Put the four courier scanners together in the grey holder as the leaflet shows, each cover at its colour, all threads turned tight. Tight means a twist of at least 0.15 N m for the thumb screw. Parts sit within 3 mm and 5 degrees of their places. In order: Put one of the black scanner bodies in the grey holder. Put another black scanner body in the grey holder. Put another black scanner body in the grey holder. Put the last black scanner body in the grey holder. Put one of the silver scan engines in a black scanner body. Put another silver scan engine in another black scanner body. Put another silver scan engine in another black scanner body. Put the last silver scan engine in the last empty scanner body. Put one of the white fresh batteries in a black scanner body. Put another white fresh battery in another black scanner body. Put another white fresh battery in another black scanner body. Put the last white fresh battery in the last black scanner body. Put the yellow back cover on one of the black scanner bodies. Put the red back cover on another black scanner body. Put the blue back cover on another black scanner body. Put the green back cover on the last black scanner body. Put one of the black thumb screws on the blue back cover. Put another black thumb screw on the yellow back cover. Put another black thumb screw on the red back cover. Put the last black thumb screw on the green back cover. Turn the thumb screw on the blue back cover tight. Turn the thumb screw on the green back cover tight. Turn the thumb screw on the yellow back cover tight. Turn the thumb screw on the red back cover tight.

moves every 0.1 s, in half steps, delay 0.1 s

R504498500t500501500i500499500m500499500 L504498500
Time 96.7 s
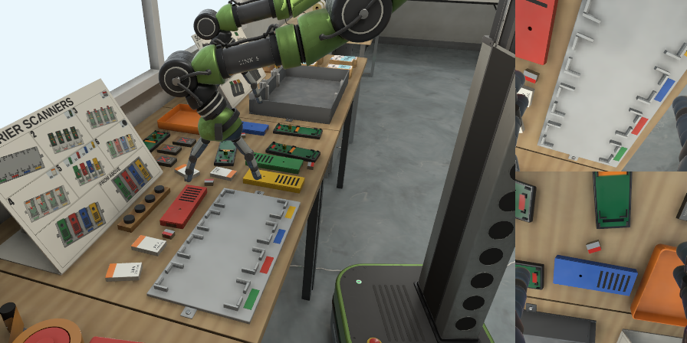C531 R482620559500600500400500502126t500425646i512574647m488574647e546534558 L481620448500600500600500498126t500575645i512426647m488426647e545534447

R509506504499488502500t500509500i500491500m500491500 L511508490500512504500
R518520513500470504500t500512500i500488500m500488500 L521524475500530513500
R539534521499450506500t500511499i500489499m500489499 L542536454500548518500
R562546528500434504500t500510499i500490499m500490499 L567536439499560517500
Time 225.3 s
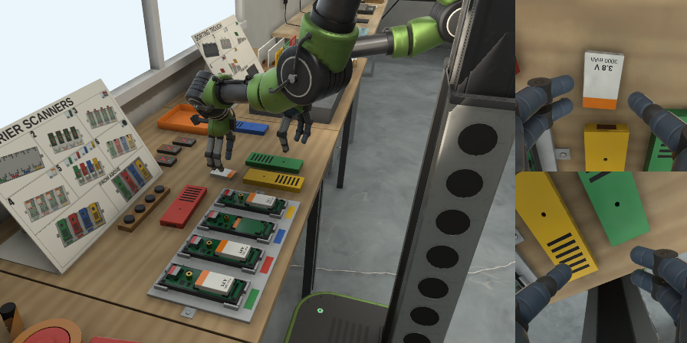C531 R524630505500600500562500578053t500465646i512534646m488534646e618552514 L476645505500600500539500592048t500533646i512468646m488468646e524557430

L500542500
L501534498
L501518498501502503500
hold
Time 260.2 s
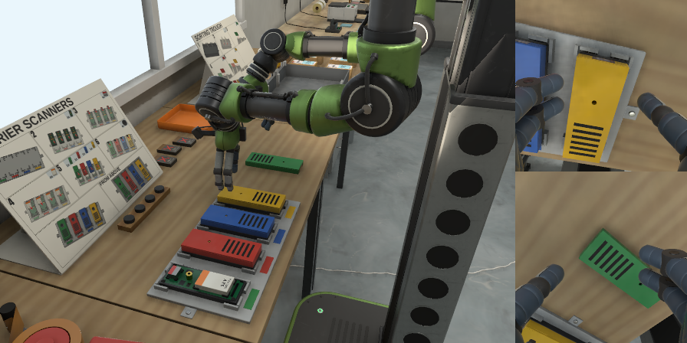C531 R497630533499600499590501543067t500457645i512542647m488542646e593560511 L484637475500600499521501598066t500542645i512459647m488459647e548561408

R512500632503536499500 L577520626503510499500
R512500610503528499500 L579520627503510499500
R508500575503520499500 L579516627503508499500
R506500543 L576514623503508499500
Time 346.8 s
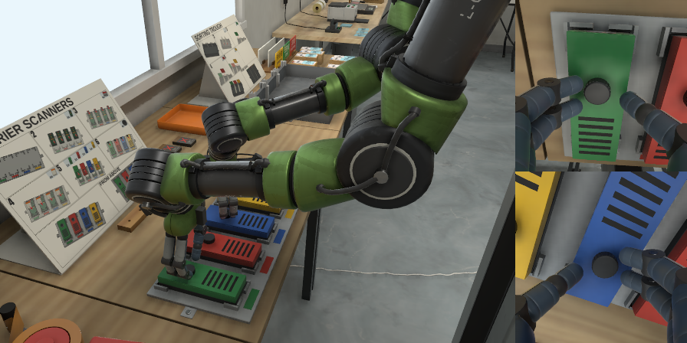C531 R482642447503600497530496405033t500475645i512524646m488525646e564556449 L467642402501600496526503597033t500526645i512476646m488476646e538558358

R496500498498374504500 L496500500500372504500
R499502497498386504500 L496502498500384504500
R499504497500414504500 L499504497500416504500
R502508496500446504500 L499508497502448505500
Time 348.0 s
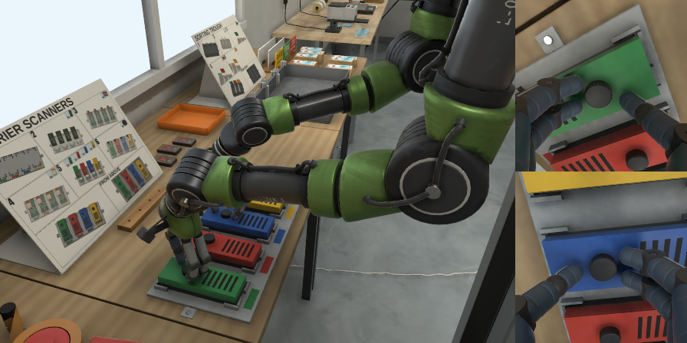C531 R481643447503600499595497468033t500475645i512524646m488525646e578560453 L466643401502600498437503578032t500525646i512476646m488476646e551561354

Rt500503500i500496500 Lt500495500m500504500
Rt500503501i500496500m500495500 Lt500495500i500505500m500504500
Rt500503501i500496500m500495500 Lt500495500i500505500m500504500
Rt500504500i500496500m500495500 L503500499t500495500i500505500m500504500
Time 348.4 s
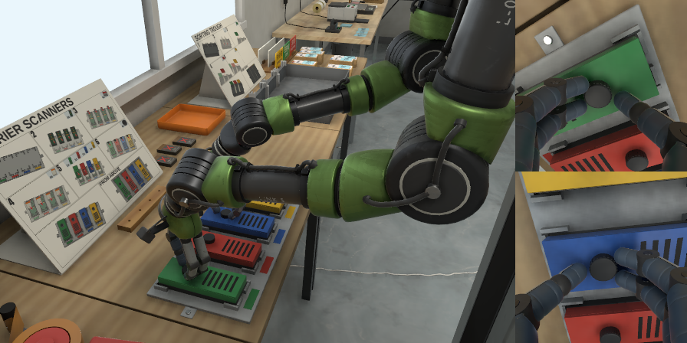C531 R481643447503600499595497468022t500479646i512519646m488518647e578560453 L466643401502600498437503578020t500519646i512482647m488482646e551561354

R502500501t500505500i500496500m500495500 Lt500495500i500499500m500504500
Rt500505500i500496500m500501500 Lt500499500i500499500m500504500
Rt500499500i500496500m500501500 Lt500499499i500502499m500501500
Rt500504498i500497499m500494498 Lt500490495i500510497m500507497
Rt500513494i500491496m500486495 Lt500480491i500516494m500514494
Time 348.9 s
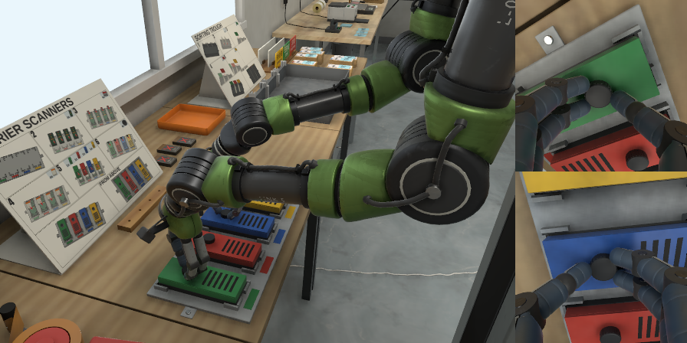C531 R481643447503600499595497468018t500483646i512516647m488518647e578560453 L466643401502600498437503578017t500517646i512481647m488484647e551561354

Rt500520491i500486494m500482493 Lt500478490i500517494m500516494
R500498500500506500500t500517492i500488495m500485494 L502498501500506500500m500515494
R499498502501540498500 L501498503500540500500i500517493
R498496504501580498500t500516494 L502498505500578500500i500518493m500515494
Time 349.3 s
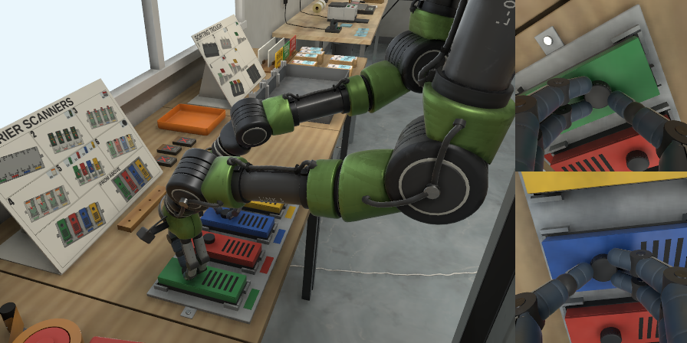C531 R481643447503600499594497467014t500484644i512514646m488516646e578560453 L466643401502600498438503579013t500514644i512483646m488485646e551561354

R500496504500612500500t500515494 L502498505500610500500t500479490m500516494
R503498504502628501500t500518493i500487495m500483494 L505498503501626498500t500478489i500520492m500517493
R505498503502634501500t500517493m500484494 L506498501503634499500
R507498503503636499500t500519492i500486494m500482493 L507498499503636499500m500518492
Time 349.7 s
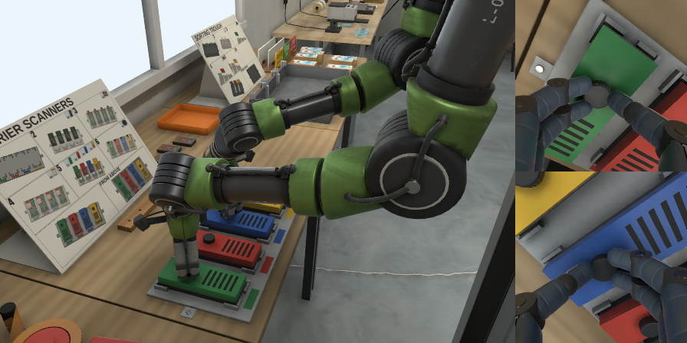C531 R481643447502600497559496419014t500485644i512514646m488516646e570558450 L467643402500600496493504600013t500514644i512483646m488485646e544560356

R508498502503634499500t500521490i500484493m500480491 L505498498501636498500
R508498502501634498500t500522489i500483492m500479491 L505498498499636497500
R509498500501636498500 L505498498499636497500
R507498499499636497500 L505498498499636497500
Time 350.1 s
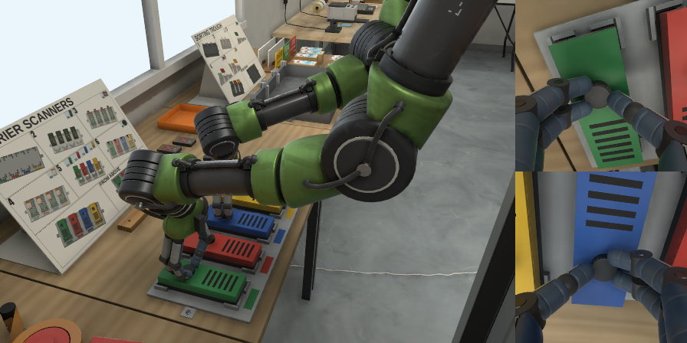C531 R482643447498600497468496405013t500485644i512514646m488516646e554552447 L467643401497600498578503563013t500514644i512483646m488485646e529556362

R507498499499636497500 L505498498499636497500
R505498498499636497500 L504498497498636499500
R505498498499636497500 L504498497498636499500
R506498496499636497500 L502498496498636499500
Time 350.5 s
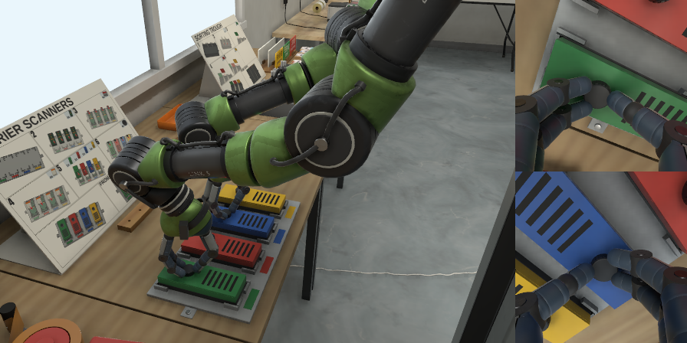C531 R482643447497600500408497462013t500485644i512514646m488516646e543546450 L467644400497600501598503483013t500514644i512483646m488485646e523552369

R506498496498636499500 L502498496498636499500
R506498496498636499500 L501498498497636501500
R504498495497636501500 L501498498497636501500
R504498497497636501500 L501496498497636501500
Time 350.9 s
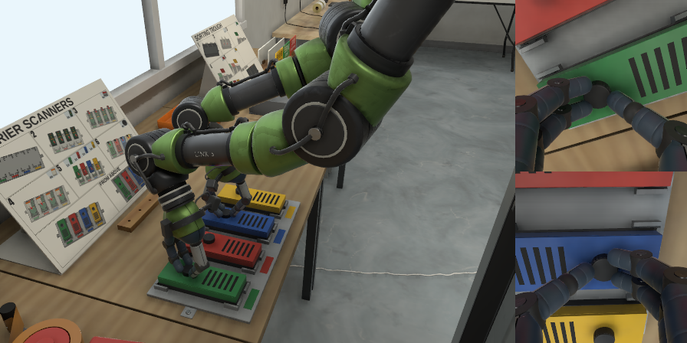C531 R482643446498600503406497534013t500485644i512514646m488516646e544547453 L467644400499600503561503421013t500514644i512483646m488485646e525553371

R502498496497636501500 L500498500499636502500
R501498498497638501500 L500498500499636502500
R499498497496638503500 L499498502498638504500
R499498497498638504500 L499498502500638504500
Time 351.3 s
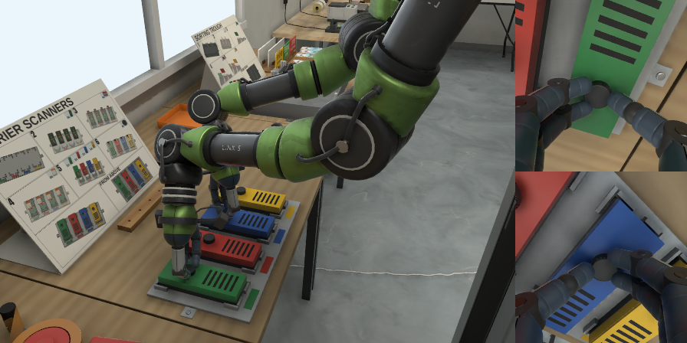C531 R482643446501600504474496597013t500485644i512514645m488516646e559554457 L466643400503600503470504405013t500514644i512483646m488485646e537557366

R499496497498636504500 L499498502501638503500
R498498499498634504500 L499498502501636503500
R499500502498628504500t500521490i500483493m500478490 L501500503501628503500
R501502503498612504500 L505500503502612505500
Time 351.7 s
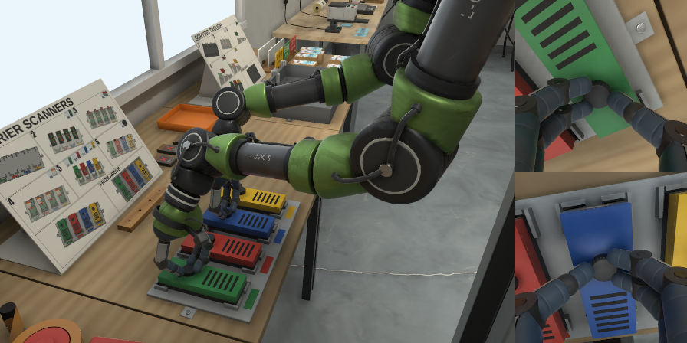C531 R481643446503600503546496589013t500485644i512514645m488516646e569558456 L466643401505600501413504450012t500514644i512483646m488486646e545560360

R504500502498574504500 L504500502502574505500t500479490i500521491
R504500500500536504500
hold
L503500499500504500500
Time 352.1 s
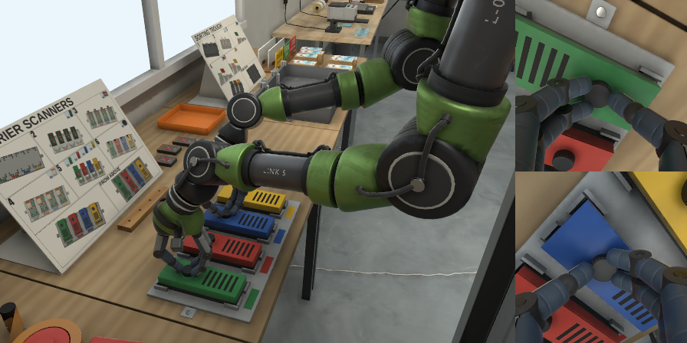C531 R481643446503600501584497554013t500485644i512513645m488516646e576559455 L466643401503600500400503499012t500514644i512483646m488486645e550561356

hold
hold
R504500500500504500500t500516493i500488495m500483493 L505500498t500484493i500516494m500512495
Rt500506498i500496498m500494498 Lt500494498i500506498m500504498
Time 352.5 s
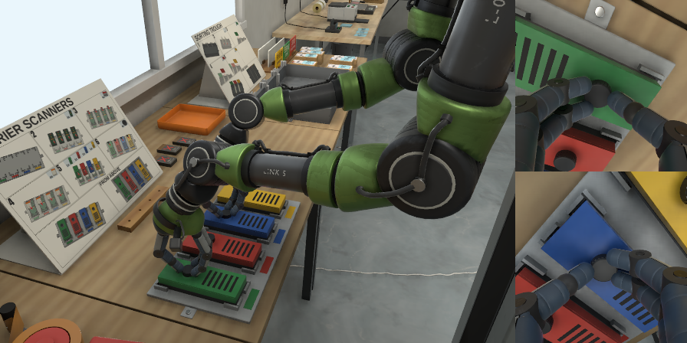C531 R481643446502600502584497554013t500485644i512513645m488516646e577559455 L466643401503600500400503500012t500514644i512483646m488486645e550561356

Rt500499500i500501500m500501500 Lt500501500i500499500m500499500
Rt500498500i500502500m500502500 Lt500502500i500498500m500497500
Rt500498500i500504500m500503500 Lt500502500i500497500m500496500
R503500499t500497500i500504500m500504500 Lt500503500i500496500m500496500
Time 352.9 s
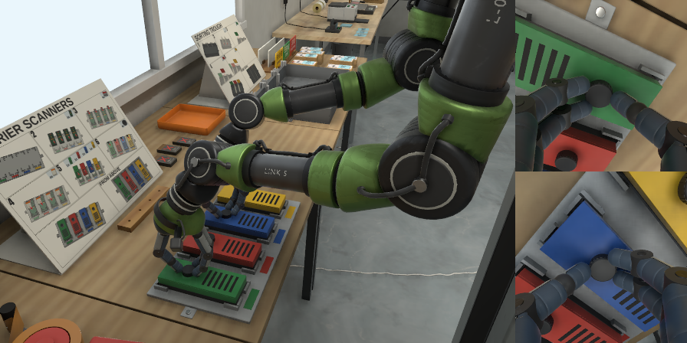C531 R481643446503600501585497553018t500482645i512516645m488518647e577559455 L466643401503600499400503500018t500518645i512481647m488484646e551561356

R501498498500500500500t500492500i500510501m500507500 L503498499t500508500i500494500m500491501
R500494500500494500500t500490501m500506500 L500496500500496500500t500510501i500495500
R499490497500468500500t500490501i500506501 L498490499500470500500t500510501
R497486496500436500500t500496501 L494486499500436500500t500508501
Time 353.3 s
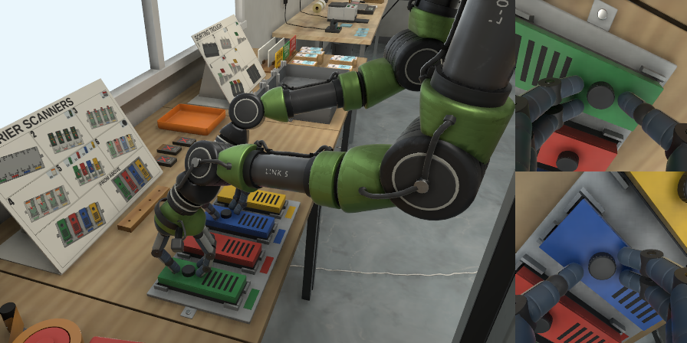C531 R481643446503600502583497555033t500474645i512524646m488524647e577559455 L466643401503600500400503498032t500526645i512476647m488477646e551561356

R500488496500406500500t500501500 L499488497500404500500t500501500
R504492497498386499500 L502494496500386500500t500498500m500499500
R505496498498376499500 L504496497499376502500t500497500
R507498499497372501500 L504498497497372501500
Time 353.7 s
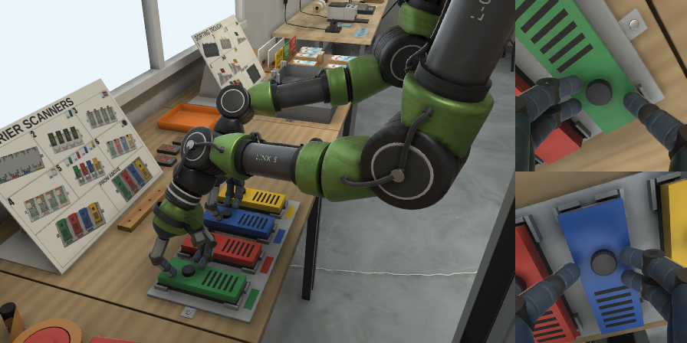C531 R481641446501600503528496596035t500473645i512525647m488525647e568557456 L466642400503600503425504434036t500528646i512475647m488475646e544559361

R507498499498370499500 L505498498497372501500t500499500
R507498499498370499500 L505498498498372499500
R506498501499372497500 L507496499499372497500
R506498501501372498500 L507496499499372497500
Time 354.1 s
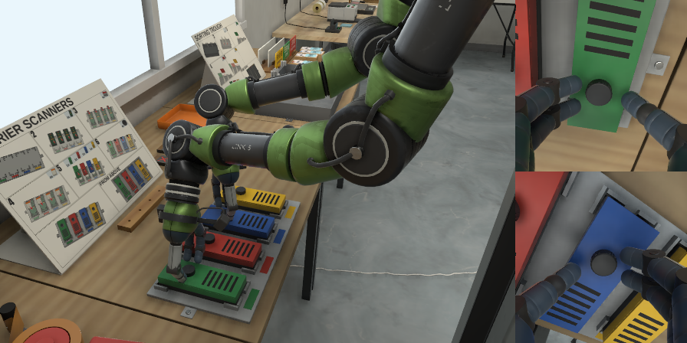C531 R482642446498600502450497586035t500473645i512525647m488525647e555552457 L466642400499600503496503400035t500527646i512475647m488475646e534556368

R505498503501372498500 L506498501499372497500
R505498504501372498500 L506498501501372498500
R503498504501372498500 L505498503501372498500
R503496504503372499500 L505496503501372498500
